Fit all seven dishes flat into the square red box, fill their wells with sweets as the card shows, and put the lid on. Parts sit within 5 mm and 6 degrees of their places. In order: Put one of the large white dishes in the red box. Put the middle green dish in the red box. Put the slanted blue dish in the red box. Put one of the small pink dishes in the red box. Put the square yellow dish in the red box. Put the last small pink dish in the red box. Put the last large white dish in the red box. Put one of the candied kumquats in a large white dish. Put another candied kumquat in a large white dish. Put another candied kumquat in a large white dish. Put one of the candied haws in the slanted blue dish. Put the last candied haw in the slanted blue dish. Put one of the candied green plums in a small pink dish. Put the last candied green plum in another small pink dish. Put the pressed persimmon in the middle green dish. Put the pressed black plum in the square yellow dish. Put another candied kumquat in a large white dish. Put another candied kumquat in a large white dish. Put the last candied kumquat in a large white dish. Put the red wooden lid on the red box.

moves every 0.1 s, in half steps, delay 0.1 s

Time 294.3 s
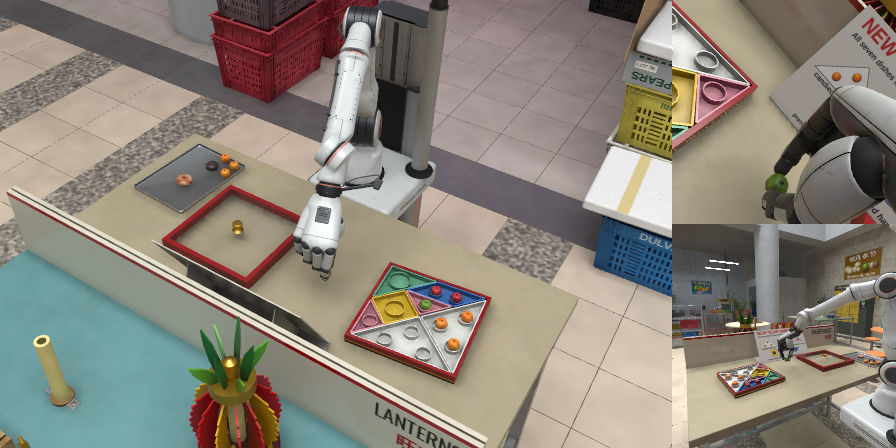C541 R505816572499600502479501402010t521543676i522585678m509564589r486560580l469560572e523715700

R579498407496474498500
R573498415496476498500
R567500425496478496500
R549502445496484496500
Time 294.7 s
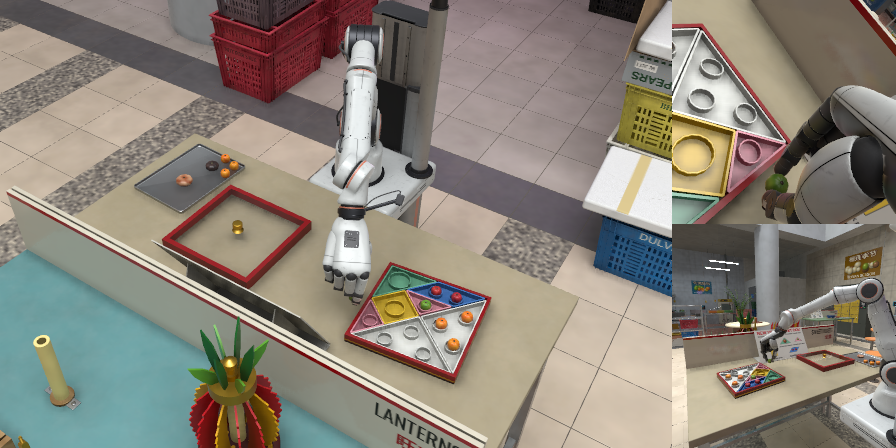C541 R522816553499600502498502400010t521543676i522585678m509564589r486560580l469560572e524720683

R529504466496490498500
R514502486
hold
R498498502498500498500
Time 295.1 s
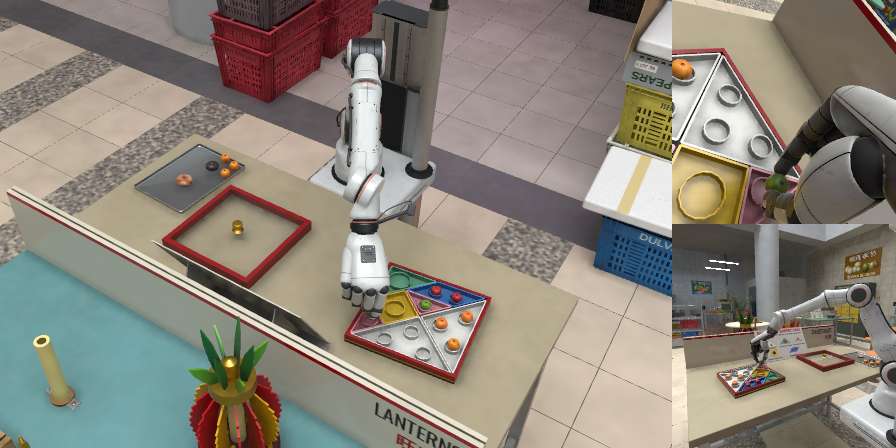C541 R530817544499600501507501400010t521543676i522585678m509564589r486560580l469560572e525724676

hold
hold
hold
hold
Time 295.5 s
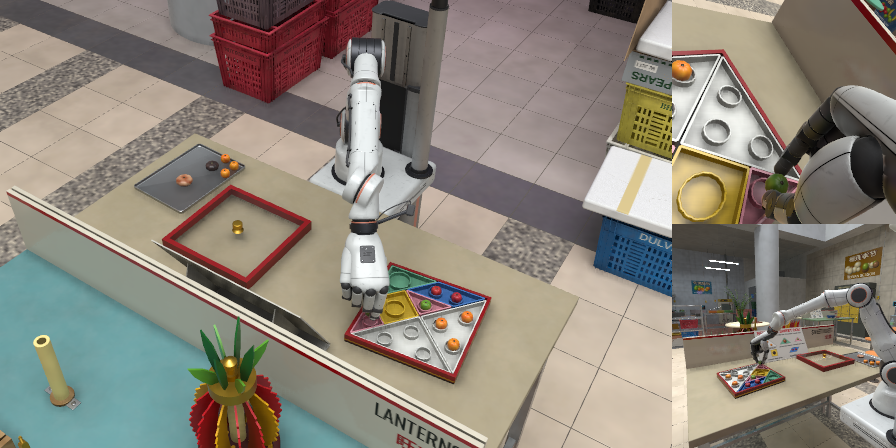C541 R530817544500600500507500400010t521543676i522585678m509564589r486560580l469560572e525724676

hold
R498496504
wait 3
R500500502t500506499i501494498r500501499
R498506502t500505499i501495499m500500501r500501500
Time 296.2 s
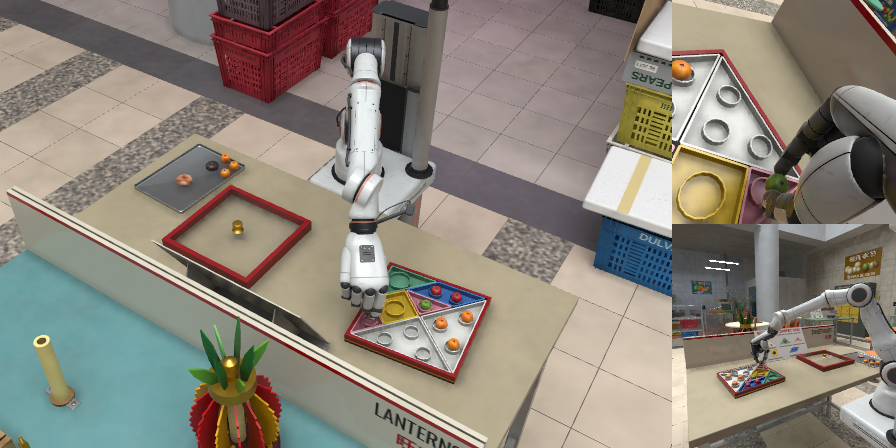C541 R530817544500600500507500400010t521543676i522585678m509564589r486560580l469560572e525724676

R498516502t500504499i500497499m500500502r500500501l501499502
R500520502t500503499m500499504r500499503l501498503
R500518502498500500500i500497499m500499505r500498504l501498504
R500512502t500502500i500497500m500499505r500499504l501499503
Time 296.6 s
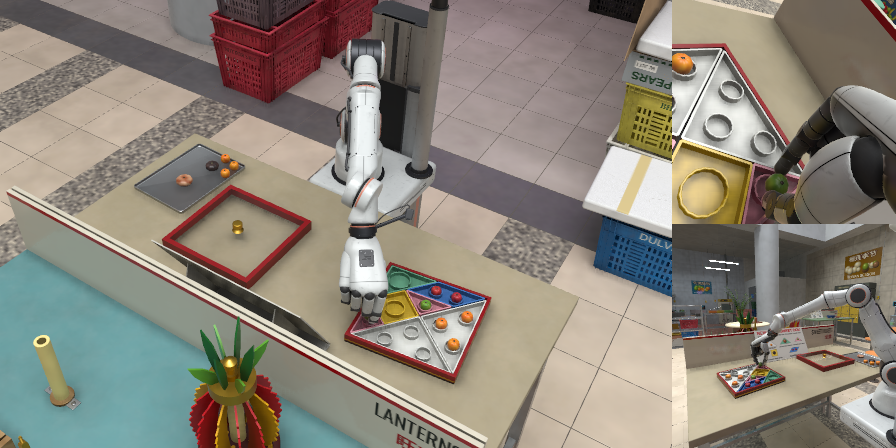C541 R529821544500600500507500400011t521542676i522586678m509563592r486560582l469558575e525724675

R500508504i500498500m499500504r500499503l501499503
Rm499500503r500499503l501499503
R500500502m500500503
Rt501502499r500500502l500500502
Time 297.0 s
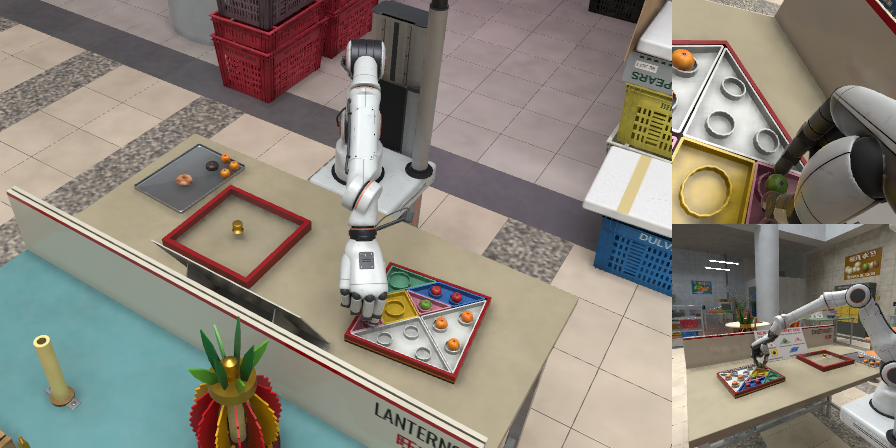C541 R529822544500600500507500400011t521542677i522586679m509562597r486558587l470556579e525724675

Rm500500502
Rm500500502r500500501
Rt500501500i500499500m500500501
R498498502500504500500m500500499
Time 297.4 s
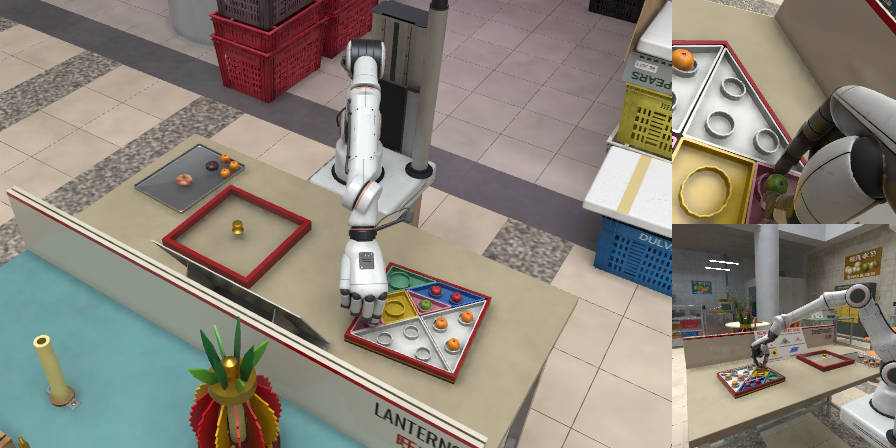C541 R529822544500600499507499400011t522542676i522586678m509562600r486558588l469557580e525724675

R498498502500506500500t500499500i500501500
Rt500499500i500502500r500500499
R500496502t500498500i500503500
R500484502t500498500i499504500
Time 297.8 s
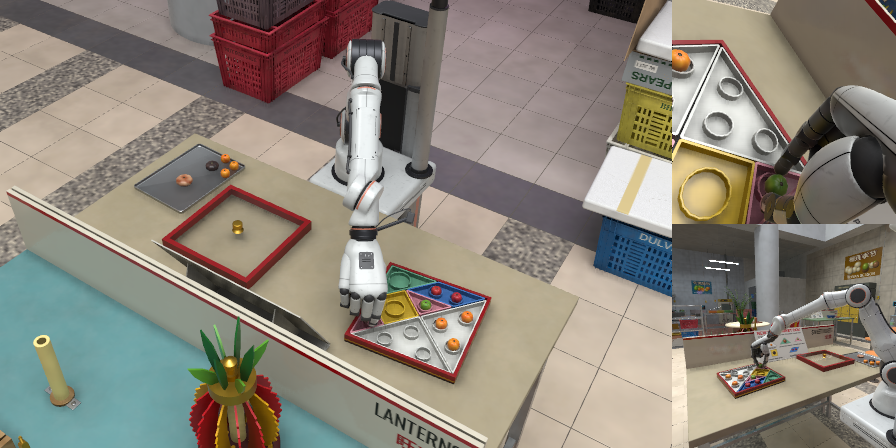C541 R529822544500600500504500400013t521540676i522586678m509562599r486558588l469557580e525724675

R498466504t500495500i499508500m500500501r500500501
R488446514t500490500i499513500m500500503r500500503l500500502
R474438528500502500500t500486500i499516500m500499504
R455456549500510500500t500486500i500515500m499500503r499500503l500500502
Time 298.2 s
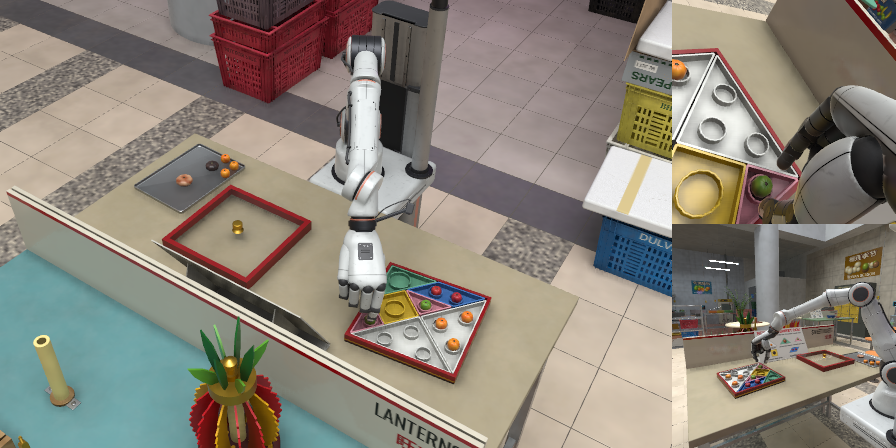C541 R528814545500600499504499400027t521532677i521598678m509562601r486558590l469557581e525723677

R437482567502516500500t500492500m499500503r499500503l501500502
R423496581502520500500t500498500m500500503r500499502
R417498587502522500500m500500502r500499502l501499501
R411498593502526500500l500499501
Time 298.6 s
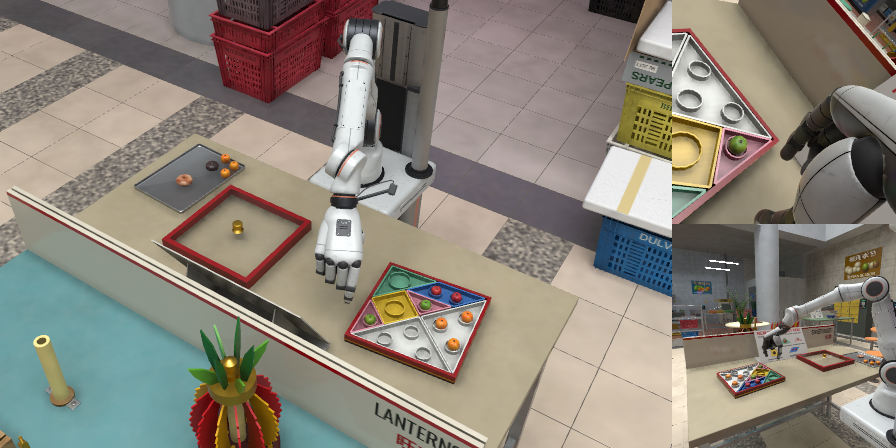C541 R514811560500600499492499400043t521522677i521610678m509562605r486558593l470556584e523718690

R411498593502526500500
R411500593502524502500
R411500593504524502500
R411500591504524502500
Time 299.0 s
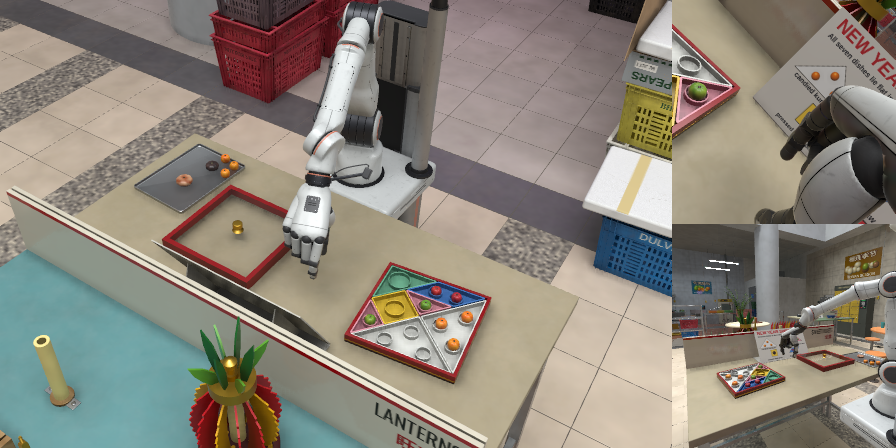C541 R494811579501600498473499404042t521522677i522610678m509562605r486557594l469555584e523714706

R411500591504524502500
R413500591504524502500
R411500593504526502500
R411500591502526502500
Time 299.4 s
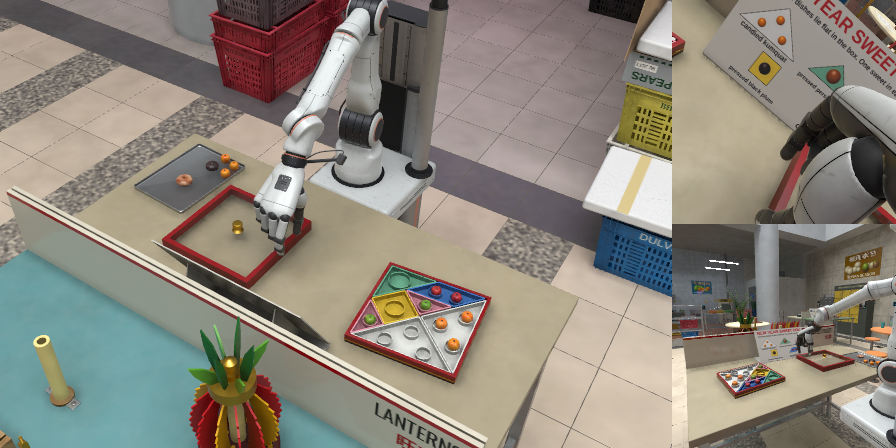C541 R475811599501600499456499410042t521522677i522610678m509562605r486557594l469555584e527714718

R411500591502524502500
R411500591504524502500
R411500591504524502500
R413500589504524502500
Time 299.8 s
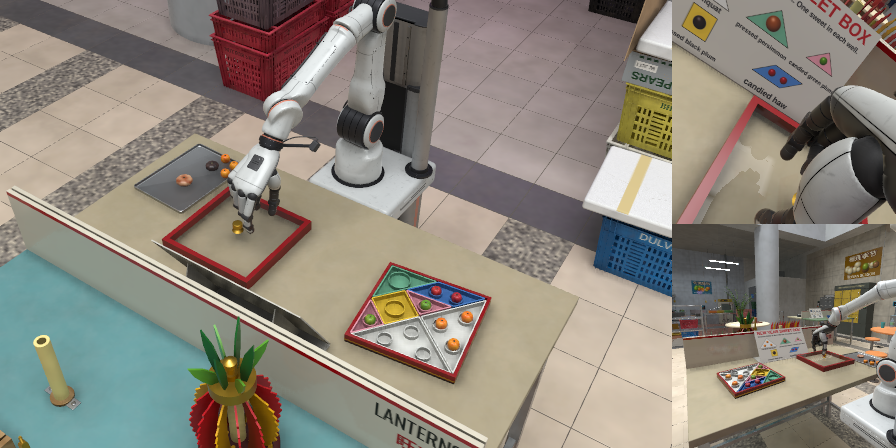C541 R456811618501600498440499420042t521522677i522610678m509562605r486557594l469555584e532714725

R411498591504526502500
R411500591504526502500
R413502591504524502500
R411502591504524502500
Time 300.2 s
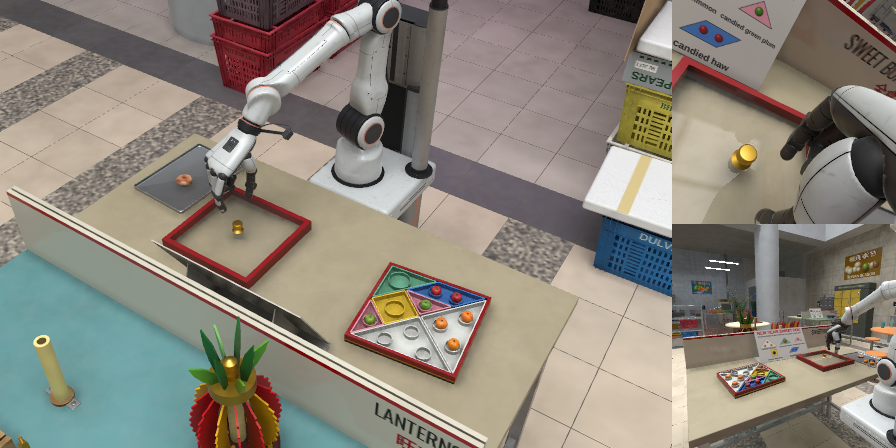C541 R437811637501600498426500432042t521522677i522610678m509562605r486557594l469555584e535714724

R409500591504526504500
R409500591504526504500
R411500593502524502500
R413500591502524502500
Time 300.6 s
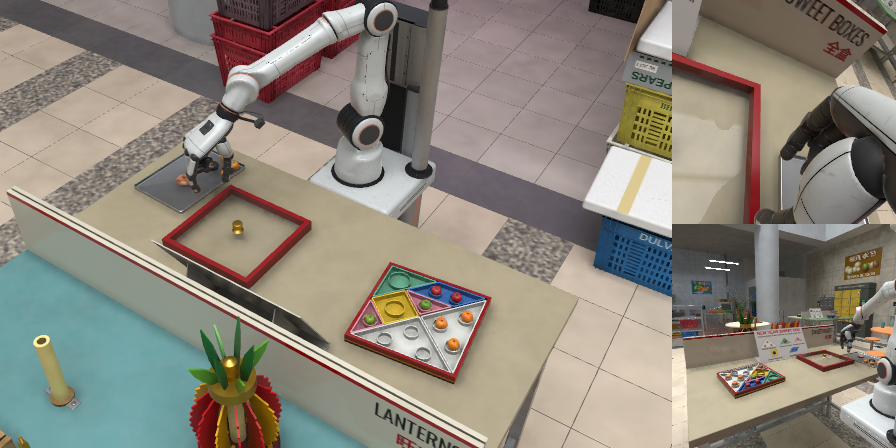C541 R418811657501600499415500447042t521522677i522610678m509562605r486557594l469555584e532714720

R411500591504526502500
R419500583504524502500
R427506575504520504500
R447530557504514504500
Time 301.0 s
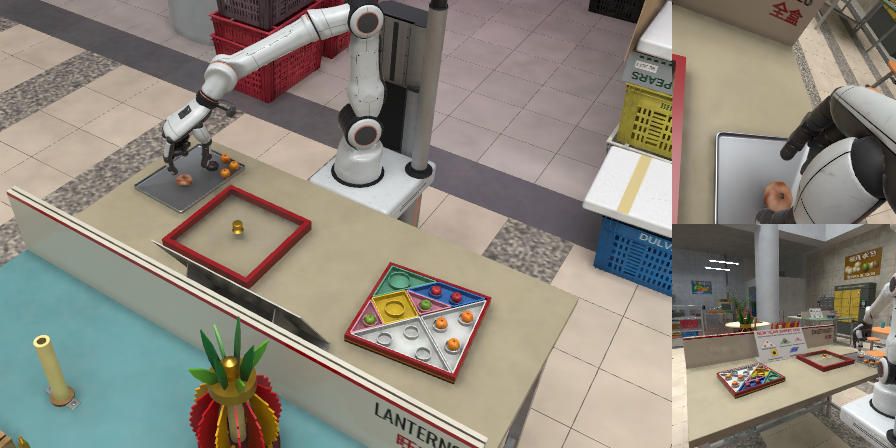C541 R400811675501600499407501463042t521522677i522610678m509562605r486557594l469555584e524714717

R467552535502510502500
R484542516502506502500
hold
R500498500
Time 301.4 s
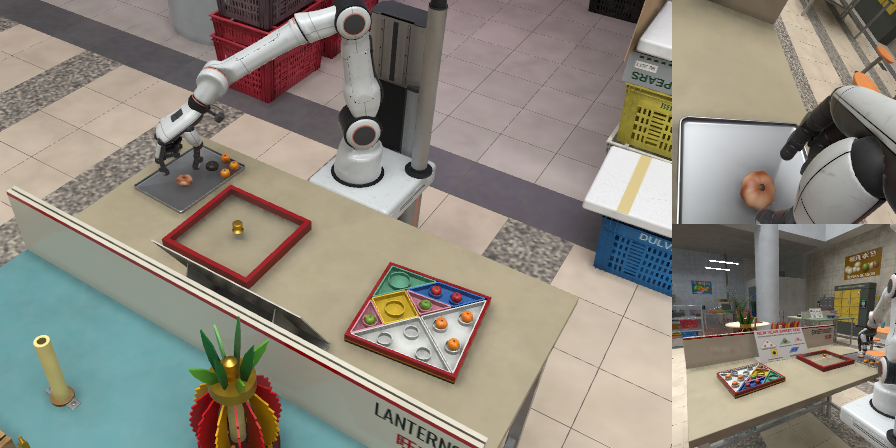C541 R393819681501600499405501468042t521522677i522610678m509562605r486557594l469555584e516714715

hold
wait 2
R502500500
hold
R502500500
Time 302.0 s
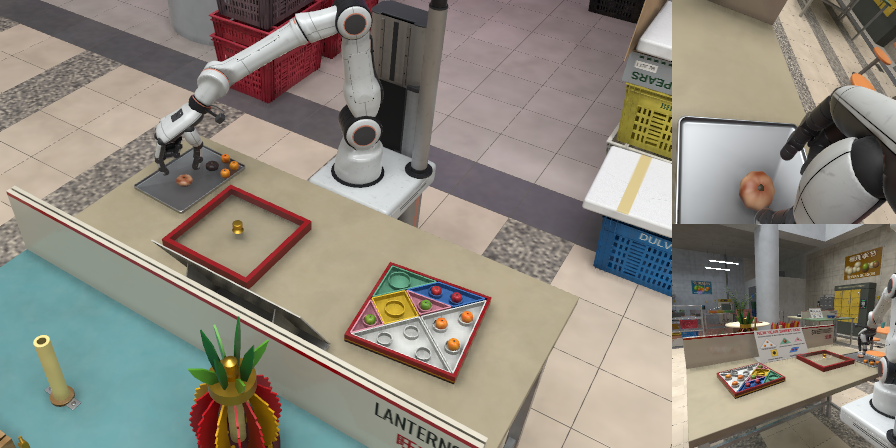C541 R393819681500600500405500469042t521522677i522610678m509562605r486557594l469555584e516714715

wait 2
R508512492t500506500i500494500
R514526486
R512530488t500505500i500494500
R504526496t500504500i500494500
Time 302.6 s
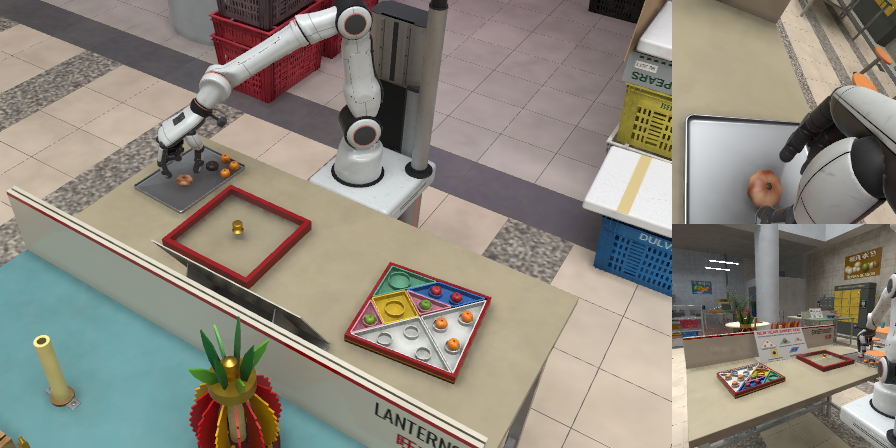C541 R395822680500600500405500469036t521527677i522605678m509562605r486557594l469555584e516714715

R500520500t500504500i500493500
R500512500t500504500i499493499
Rt500504500i499493499
R502500500t500499500i499498500
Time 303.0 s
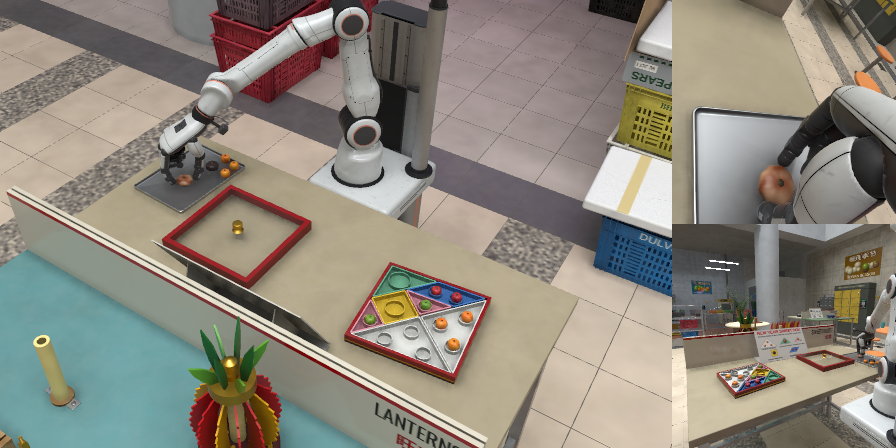C541 R395826679500600500405500469028t521531677i522598678m509562605r486557594l469555584e514714714

Rt501503499i501496499m500500499r500500499
Rt501507499i501492499m500500496r500501496l501501497
R500496500t501510498i501490498m500500495r500500496l501501496
R500492500m500500495r500500496
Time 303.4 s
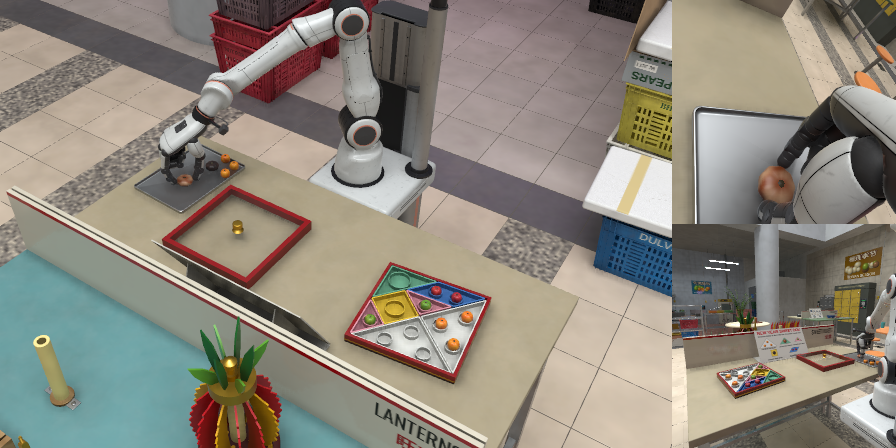C541 R395826679500600500405500468026t521532676i522596678m509562603r486557592l469556584e514714714

R502484500t500511498i501490498m500500495r500500496l501501496
R502474502m500500496r500501496
R500464500m500500496r500501496l501501497
R500460500m500500496r500501496l500501497
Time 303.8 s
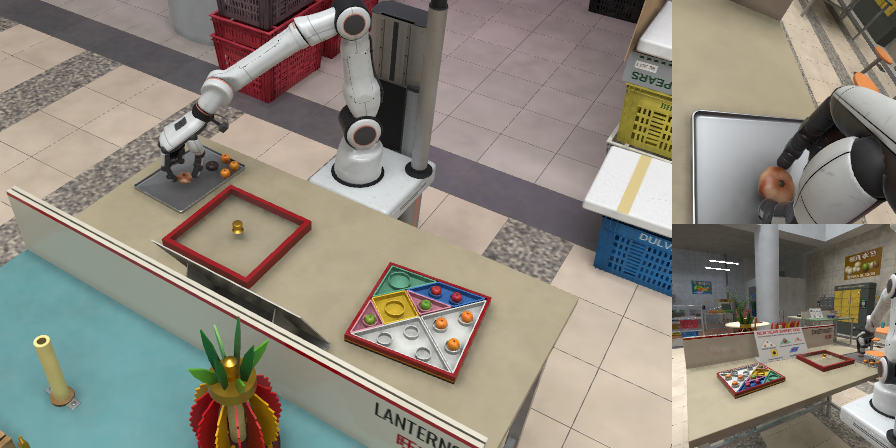C541 R395823679500600500405500469024t521533676i522595678m509562597r486558587l470557578e516714715

R502472500t501510499m500500496r500501496l500501497
Rm500501496r500501496l500501497
hold
R500500500m500502498r499502498l500501498
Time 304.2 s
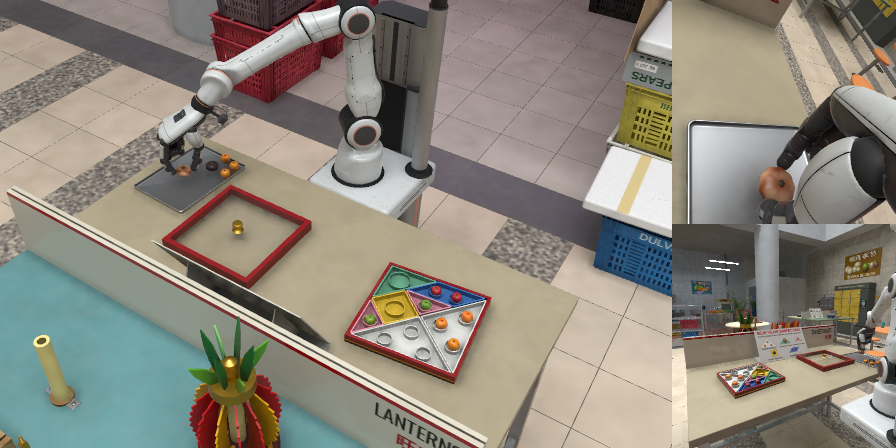C541 R395818679500600500405500469024t521534677i522595678m509562592r486559582l469559574e518714715

R502498498
R514492492500496500500
R530486482500492500500
R555488465500484500500
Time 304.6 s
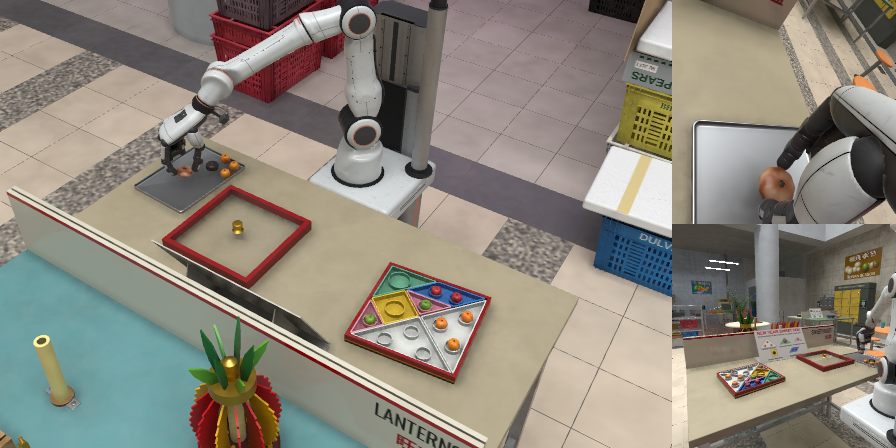C541 R397817678500600500406500467024t521534677i521595678m509564590r486560580l469560573e519714715

R577494449500478500500
R597498436500474500500
R605498430500472498500
R607500428498472498500
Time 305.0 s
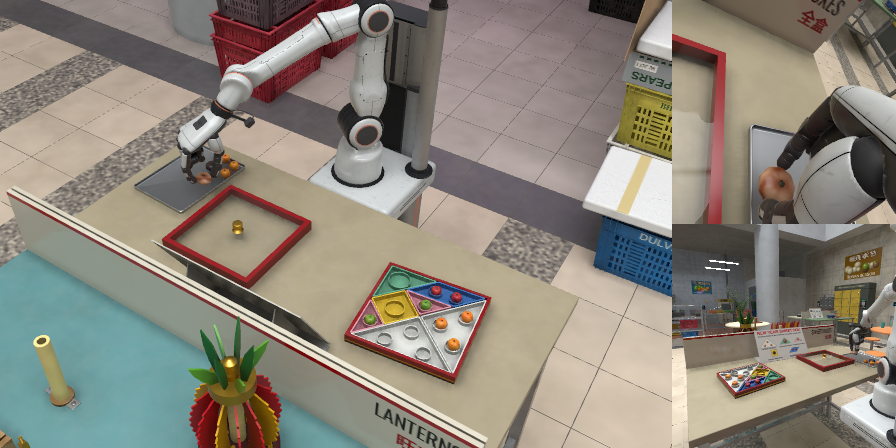C541 R415816666499600501413499451024t521534677i521595678m509564590r486560580l469560573e530714718

R607500428498472498500
R609500428498470496500
R609498428498470496500
R607498428498470496500
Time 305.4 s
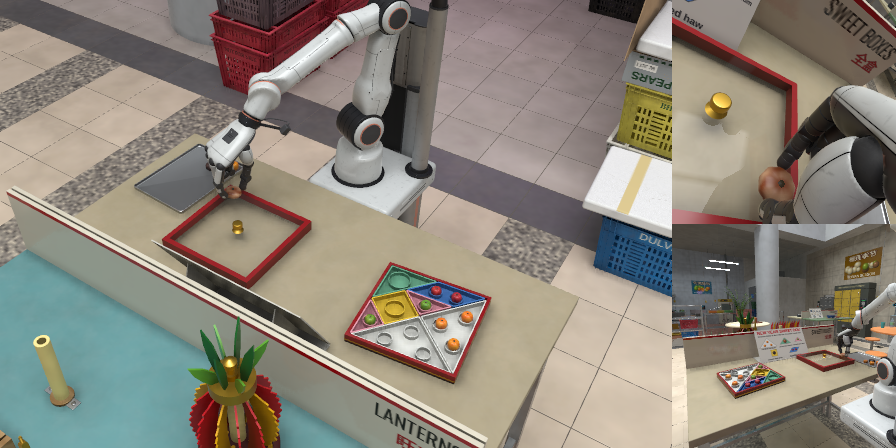C541 R438816651498600501425500434024t521534677i521595678m509564590r486560580l469560573e542715726

R609500428498470496500
R607500428498470496500
R607500428498470496500
R611498426498470494500
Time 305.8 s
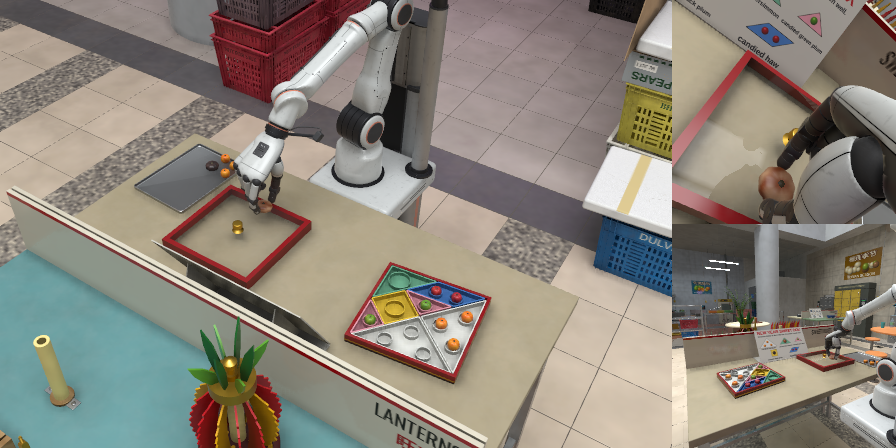C541 R461816636498600501441500419024t521534677i521595678m509564590r486560580l469560573e544717735

R611498426498470494500
R609498426496470496500
R607500428496470496500
R609500426498470494500
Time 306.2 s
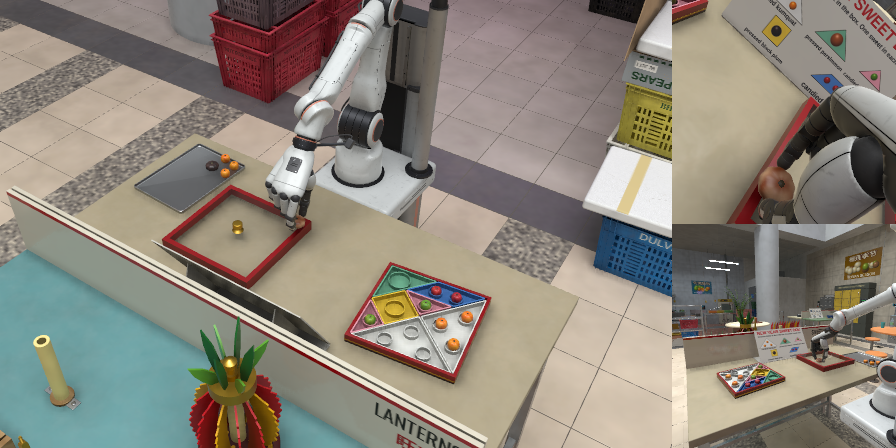C541 R485816621498600501461500408024t521534677i521595678m509564590r486560580l469560573e538717740

R609500426498470494500
R611498426498470496500
R609498428496470496500
R607498428496470494500
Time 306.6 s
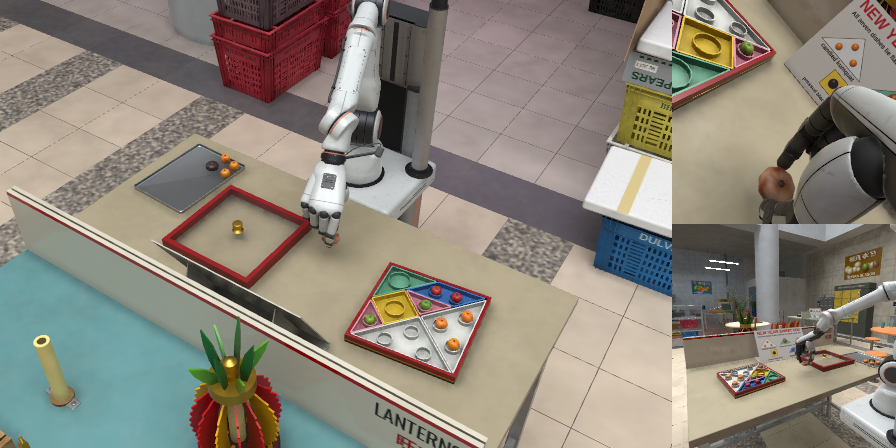C541 R508816605498600502482501402024t521534677i521595678m509564590r486560580l469560573e530715734

R609498428498470494500
R609498428498470496500
R607500430498472496500
R597500434496474496500
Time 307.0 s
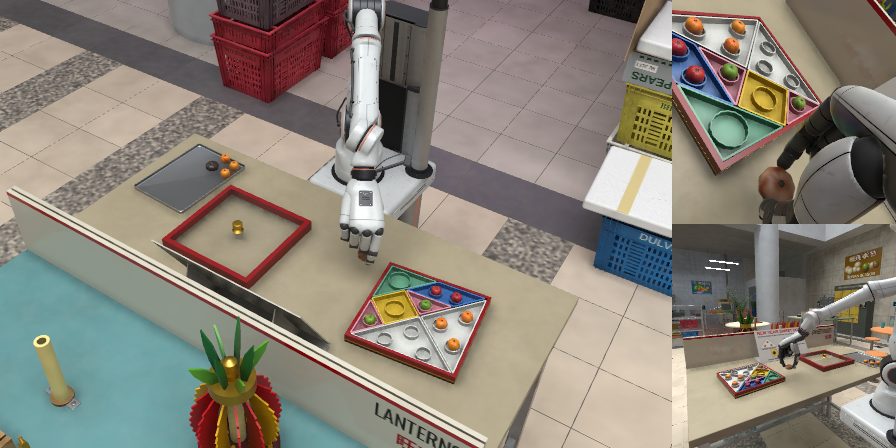C541 R532816590498600502505502400024t521534677i521595678m509564590r486560580l469560573e526714720

R587498441496476496500
R563502459498482494500
R542504473498488494500
R520504488
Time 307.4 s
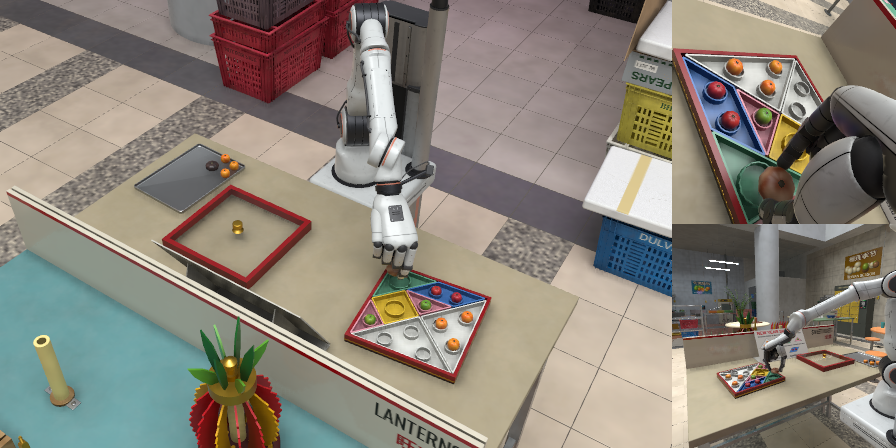C541 R548817579499600502521502402024t521534677i521595678m509564590r486560580l469560573e527714706

hold
hold
hold
R498498500498500500500
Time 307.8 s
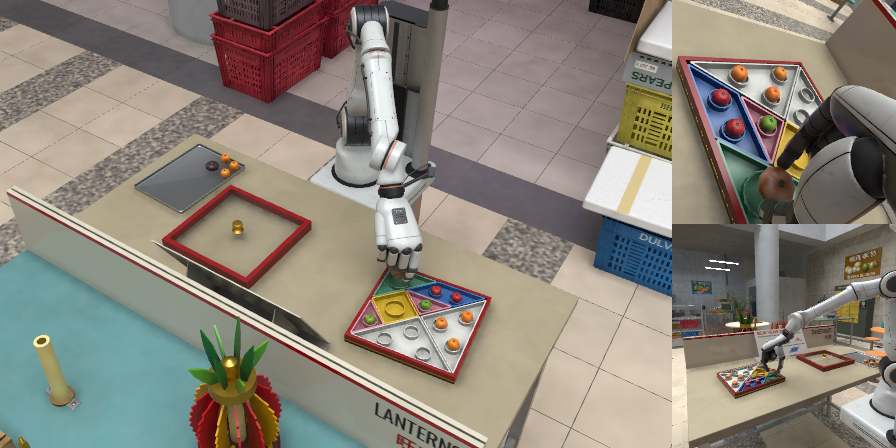C541 R550817578500600501522501402024t521534677i521595678m509564590r486560580l469560573e527714704

Rt502508498i501492498m500500499r500501499
R498502504t502506499i501494499
R496506504498500500500t501505499i500496499m500499501r500500501l501499501
R496514504t500504499i500497499m500499503r500499502l501499502
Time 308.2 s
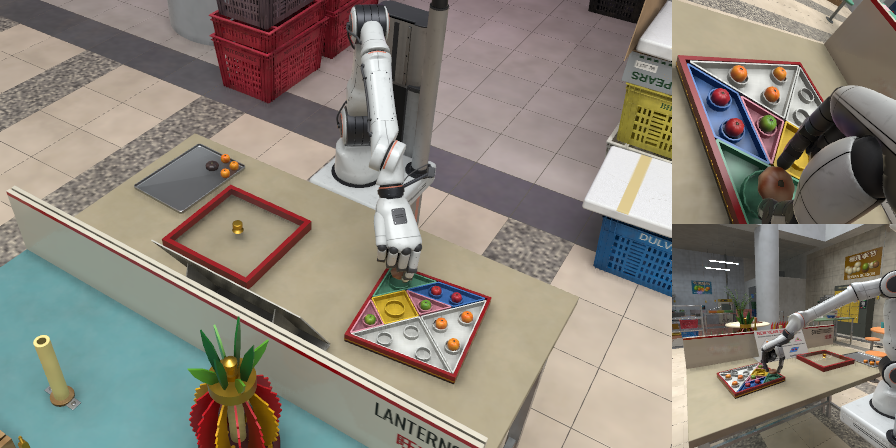C541 R550818578500600500522500402025t522533677i522595678m509564589r486561580l469560572e527714704

R498520502t500503499i500497499m500499505r500499503l501498503
R500520502m500499505r500499504l501498503
R500514502t500503500i501497500m500499505r500499504l501499503
R498508502t500503500m500500504r500499503l501499503
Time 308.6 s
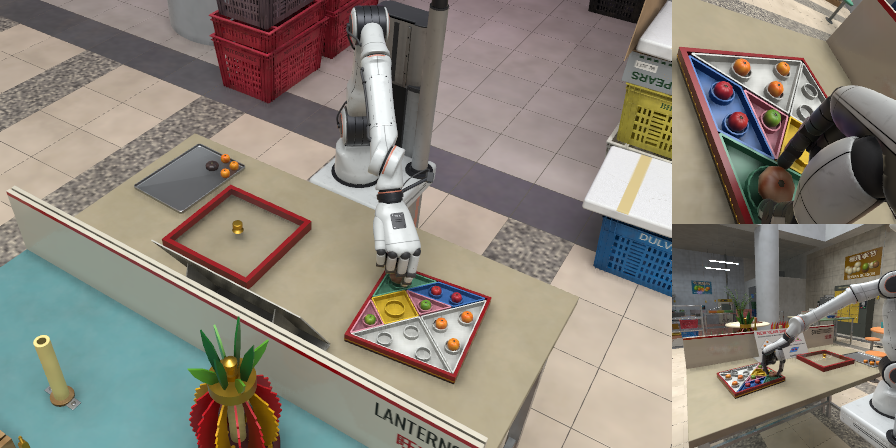C541 R550822578500600499522499402025t522533676i521596678m509562594r486559584l470557576e528715703

R498504502i500497500m500500503r500499503
Rt500502499m500500503l500500502
Ri500498499r500500502l500500502
hold
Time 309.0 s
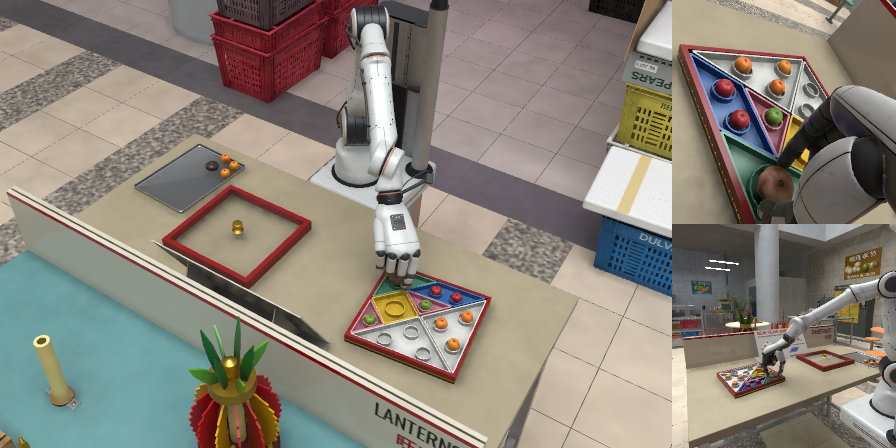C541 R550823578500600499522499402025t522532676i521596678m509562599r486558588l469557579e528715703

Rm500500501r500500501
hold
Rm499500501
Rl501500501
hold
Rm500500501r500500501
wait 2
R498498502500504500500t500501500i500499500
